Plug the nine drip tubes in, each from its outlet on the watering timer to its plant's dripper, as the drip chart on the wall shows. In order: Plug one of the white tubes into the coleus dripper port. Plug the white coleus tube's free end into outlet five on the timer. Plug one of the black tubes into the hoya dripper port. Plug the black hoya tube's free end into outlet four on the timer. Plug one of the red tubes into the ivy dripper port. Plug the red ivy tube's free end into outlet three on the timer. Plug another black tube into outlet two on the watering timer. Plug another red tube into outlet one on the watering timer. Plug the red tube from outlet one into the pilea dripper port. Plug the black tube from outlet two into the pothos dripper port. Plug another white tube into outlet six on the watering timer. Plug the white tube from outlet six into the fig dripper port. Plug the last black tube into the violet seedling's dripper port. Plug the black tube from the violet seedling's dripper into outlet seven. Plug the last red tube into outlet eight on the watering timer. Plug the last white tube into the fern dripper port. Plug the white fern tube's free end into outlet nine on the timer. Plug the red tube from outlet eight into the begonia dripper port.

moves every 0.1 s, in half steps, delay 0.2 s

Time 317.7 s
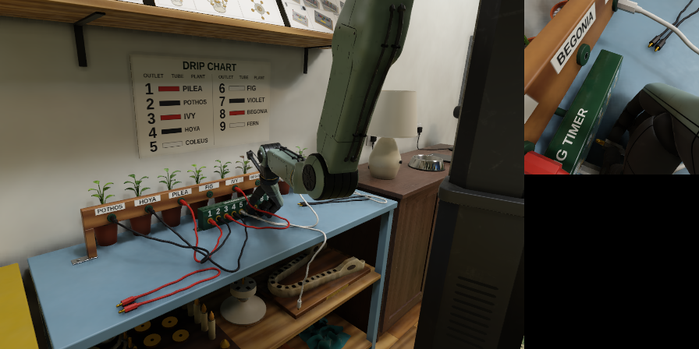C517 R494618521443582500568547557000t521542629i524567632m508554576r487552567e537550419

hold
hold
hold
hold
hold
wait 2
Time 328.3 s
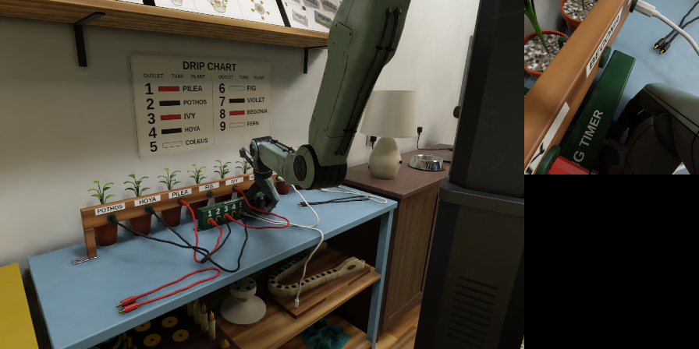C517 R492616522449586491570547553008t522537630i524576631m508553587r487549576e533547427

R503502497509504501500i500499500
R505502490513504502500
R506502487513504500500
R505502490511504501500t500501500
hold
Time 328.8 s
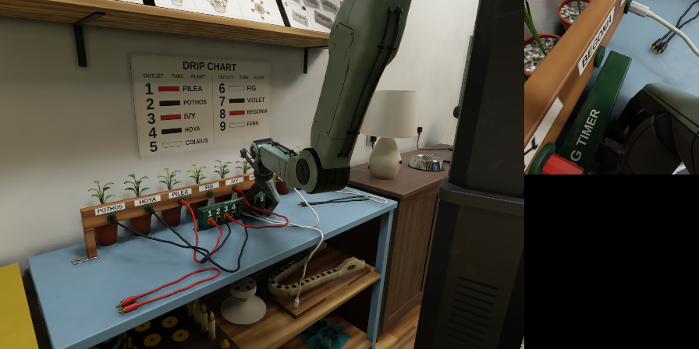C517 R493617521448585498571544555013t523533629i523578630m508552589r487548580e535549421

R499500498504502501500t499502500
hold
R499500498500500500500
Rt499501500
hold
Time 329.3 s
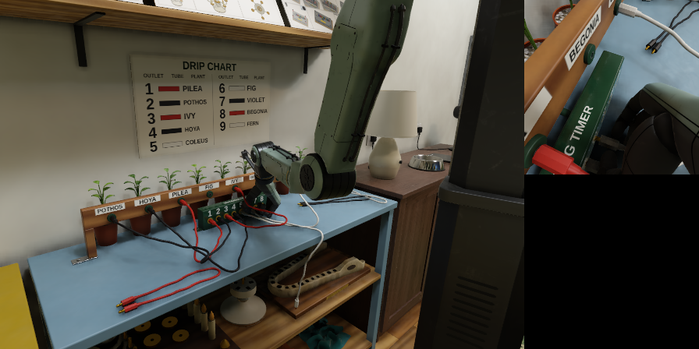C517 R493617521447585503572542555011t523535629i523578630m508552589r487548580e536550419

hold
Ri500498500
R500500500t500504500i501495500
hold
Ri501495500
